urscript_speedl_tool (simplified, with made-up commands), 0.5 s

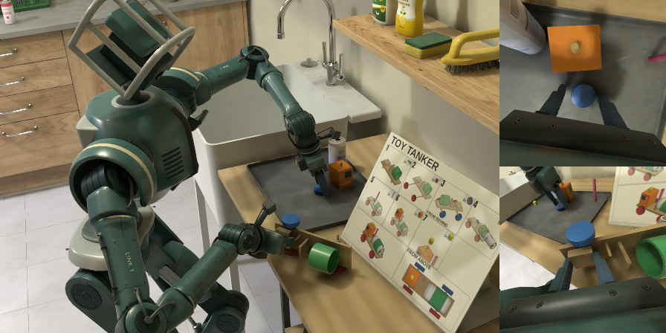R 9 949 1327, 49 53 69, 82 0 -58, 39. L 136 980 1618, 25 97 4, 17 0 -99, 60. Base. Camera 1005, -4 49 87, 100 7 0

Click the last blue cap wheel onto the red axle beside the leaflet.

right: speedl(in_tool([0.000, 0.000, 0.000, 0.00, 0.00, 0.00]), a=5)
right: rq_move(189)
left: speedl(in_tool([0.000, 0.000, 0.003, 0.00, 0.00, 0.00]), a=5)
left: rq_move(180)
set_base([0.000, 0.000, 0.000])
